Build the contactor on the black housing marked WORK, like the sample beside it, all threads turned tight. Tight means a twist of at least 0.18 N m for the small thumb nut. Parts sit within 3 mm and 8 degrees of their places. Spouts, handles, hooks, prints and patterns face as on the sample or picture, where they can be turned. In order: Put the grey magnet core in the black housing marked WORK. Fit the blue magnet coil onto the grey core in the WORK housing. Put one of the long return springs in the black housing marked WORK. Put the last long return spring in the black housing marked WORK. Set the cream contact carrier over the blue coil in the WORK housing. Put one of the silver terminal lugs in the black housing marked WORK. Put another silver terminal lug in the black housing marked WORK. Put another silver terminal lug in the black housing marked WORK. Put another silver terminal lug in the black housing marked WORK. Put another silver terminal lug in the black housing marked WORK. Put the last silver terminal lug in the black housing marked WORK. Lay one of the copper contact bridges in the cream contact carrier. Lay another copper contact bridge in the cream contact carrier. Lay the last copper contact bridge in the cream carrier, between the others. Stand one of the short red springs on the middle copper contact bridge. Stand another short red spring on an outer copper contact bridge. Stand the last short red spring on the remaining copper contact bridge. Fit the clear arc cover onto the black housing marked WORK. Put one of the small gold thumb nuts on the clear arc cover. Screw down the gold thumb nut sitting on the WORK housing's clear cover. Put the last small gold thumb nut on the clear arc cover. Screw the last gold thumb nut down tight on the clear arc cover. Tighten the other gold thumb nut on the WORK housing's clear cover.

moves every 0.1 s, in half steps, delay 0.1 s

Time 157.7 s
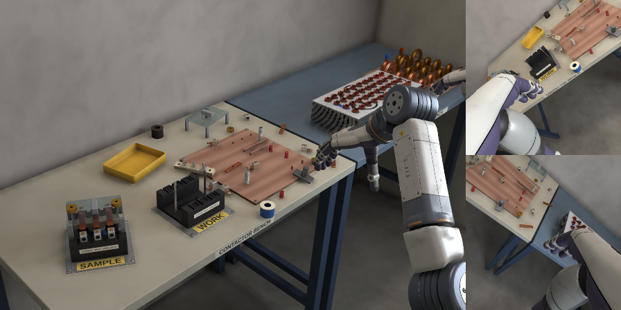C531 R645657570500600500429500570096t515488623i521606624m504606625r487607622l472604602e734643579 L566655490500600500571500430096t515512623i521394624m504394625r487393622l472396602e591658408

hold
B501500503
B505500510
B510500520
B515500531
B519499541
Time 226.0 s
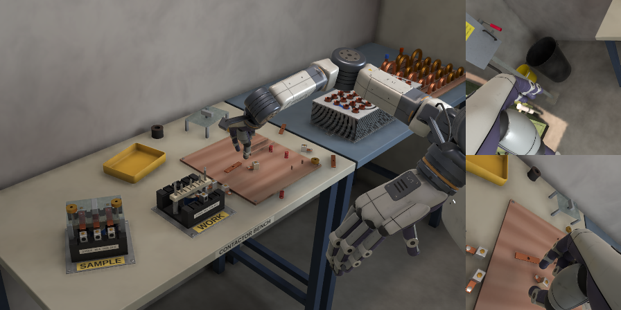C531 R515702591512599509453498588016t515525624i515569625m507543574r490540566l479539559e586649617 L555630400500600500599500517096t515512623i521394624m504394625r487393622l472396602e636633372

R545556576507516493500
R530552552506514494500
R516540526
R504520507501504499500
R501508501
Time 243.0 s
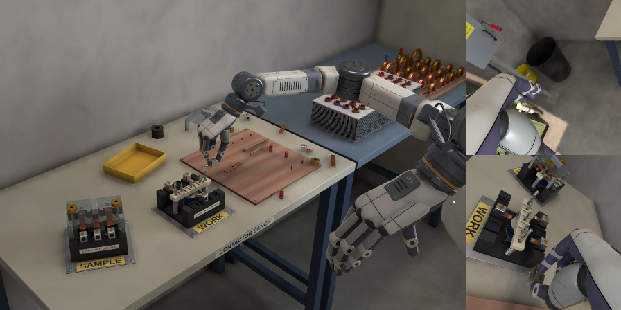C531 R494702582496600498412496453005t515532624i516559626m507544567r490540559l479541554e592661625 L555630400500600500599500517096t515512623i521394624m504394625r487393622l472396602e636633373

R482414435500568500500m500500497l500501498
R478438416500568500500
R475462405500566500500m500501498r499501499l500501499
R474492395500566500500
R473518396500568500500e427472398
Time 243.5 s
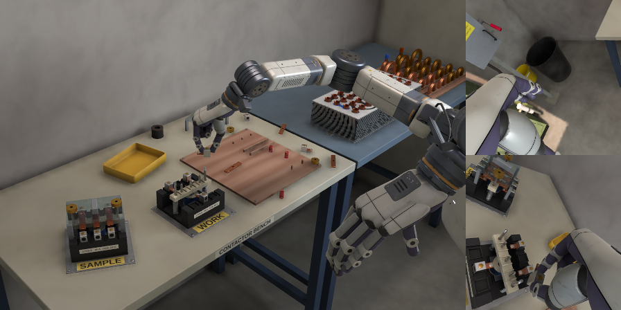C531 R489686564496600500400496505005t515532624i516559626m507545563r490541557l478542551e583650615 L555630400500600500599500517096t515512623i521394624m504394625r487393622l472396602e636633373

R475542402500568500500r500502499e430482389
R478562416501566501500
R483580433500564503500
R487584454500558503500
R493570476499546501500
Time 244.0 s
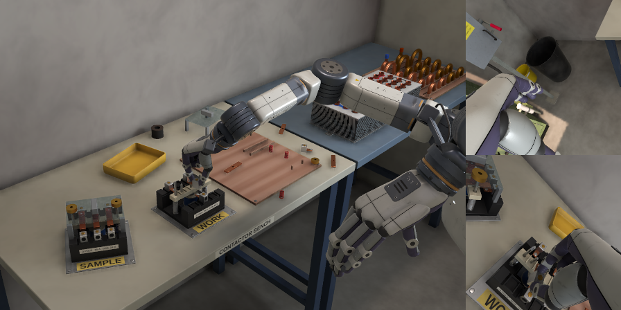C531 R484699544496600502417496556006t515532624i516559626m507545563r490543556l478542551e567647590 L555630400500600500599500517096t515512623i521394624m504394625r487393622l472396602e636633373

R497548489500530500500
R500522497500514500500
hold
hold
R500500500500500500500
R500502500499500501500
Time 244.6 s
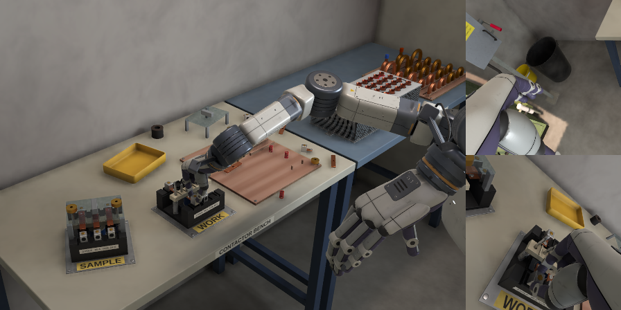C531 R483707542497600503429496570006t515532624i516559626m507545563r490543556l478542551e563653581 L555630400500600500599500517096t515512623i521394624m504394625r487393622l472396602e636633373

R499506501
R499510501499500501500
R497512500499502501500
R497510500
hold
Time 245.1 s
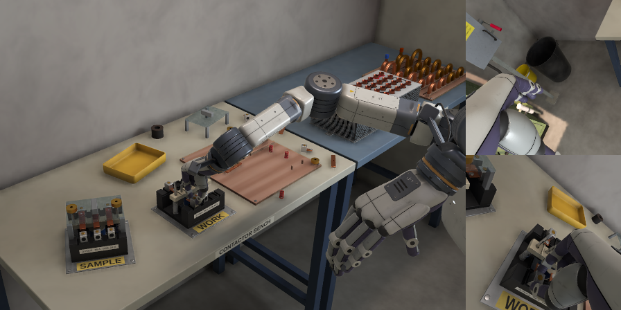C531 R483709542496600502429496570006t515532624i516559626m507545563r490543556l478542551e563653581 L555630400500600500599500517096t515512623i521394624m504394625r487393622l472396602e636633373

hold
hold
Rt501508498i501492498
Rt500501500i500499500
Rt500498500i500502500
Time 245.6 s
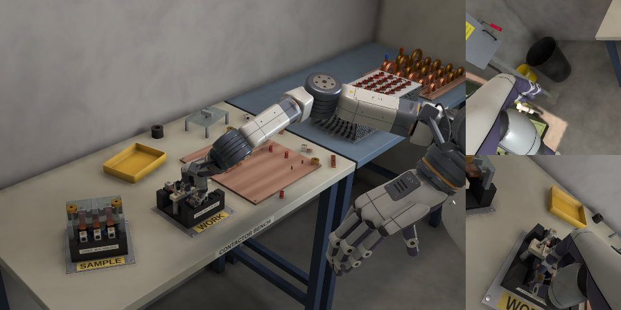C531 R483710542495600502429496571006t515531624i516560626m507545563r490543556l478542551e563654581 L555630400500600500599500517096t515512623i521394624m504394625r487393622l472396602e636633373

Rt500496500i500504500
Rt500495499i499507499m500500502r500499502l500499501
Rt500496500m500498504r500498504l500498503
Rt500499500i500503500m500499508r500497505l501498506
Rm500500505r500499506l500499504
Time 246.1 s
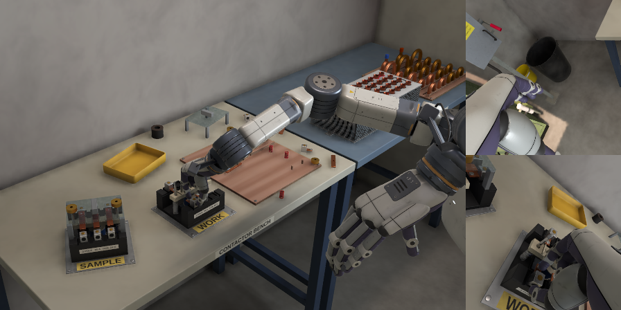C531 R483710542495600502429496571015t515526624i515567625m507544566r490541559l478541553e563654581 L555630400500600500599500517096t515512623i521394624m504394625r487393622l472396602e636633373

R501492501m499500504l500500502
R501472501m499500502r500501503l500500502e504480502
R510452513500496500500t500497500i500503500m500500502r500500502
R528434532500490500500m500500502r500500502
R551438559500486500500m500500502l501500501
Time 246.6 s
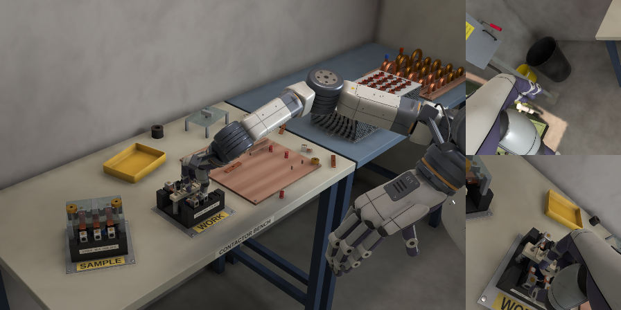C531 R483705542495600502429495570015t515526624i515568626m506544571r490541564l478540558e564651582 L555630400500600500599500517096t515512623i521394624m504394625r487393622l472396602e636633373

R567456579499486499500m500500502r500499501
R576480591500486497500e567488616
R580494595500484497500m500500501l500499501
R578502594501484499500
R578508594500484500500
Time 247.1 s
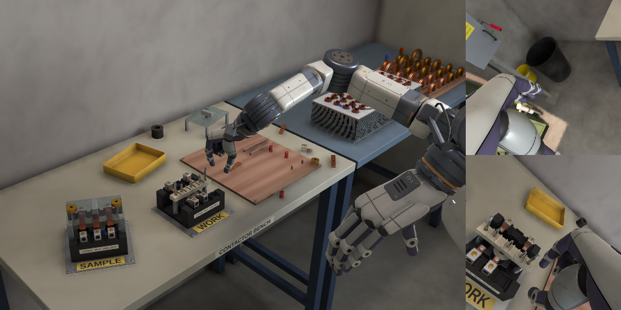C531 R501696563496600501420496560018t515524624i515570626m506544574r490540566l479539559e577647607 L555630400500600500599500517096t515512623i521394624m504394625r487393622l472396602e636633373

R578512594500484500500
R580514595499484499500
R580516592501484499500
R580518592501484499500
R579520591501484499500
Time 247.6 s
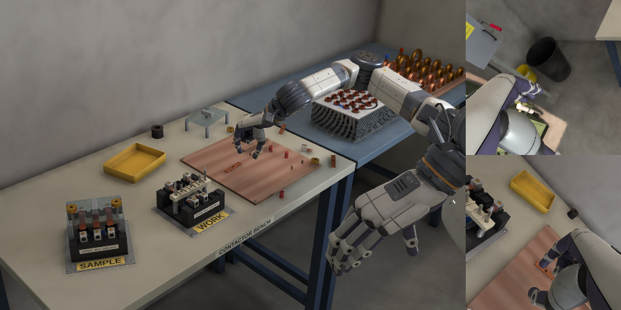C531 R520699585495600501413495549018t515524624i515570626m506544574r490540566l478539559e600655630 L555630400500600500599500517096t515512623i521394624m504394625r487393622l472396602e636633373

R577522592499486499500
R578526594499484499500
R578528594501484499500
R580526592501484499500e631560516
R579526591501484499500e629560504
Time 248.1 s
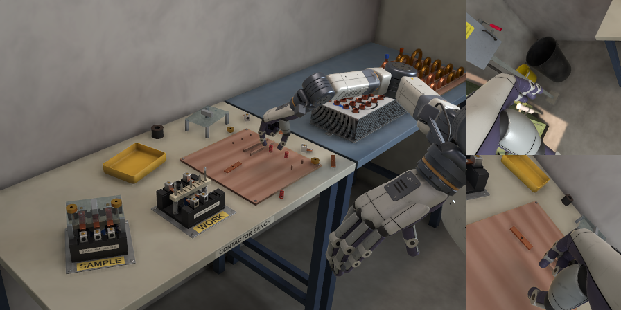C531 R538705607496600501407495537018t515524624i515570626m506544574r490540566l478539559e631667642 L555630400500600500599500517096t515512623i521394624m504394625r487393622l472396602e636633373

R577530590500484500500e626562493
R576532591500484500500e621552484
R576534591500484500500e611546477
R574534589501486499500e598538473
R565532576501488499500e577530474
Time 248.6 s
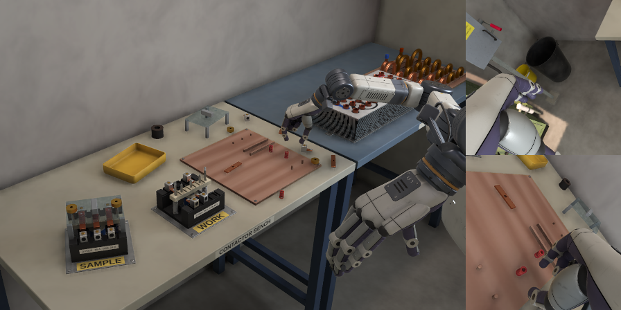C531 R557712629495600501403495525018t515524624i515570626m506544574r490540566l478539559e660680640 L555630400500600500599500517096t515512623i521394624m504394625r487393622l472396602e636633373

R547526555500490500500
R528520532500492500500
R511510514
hold
hold
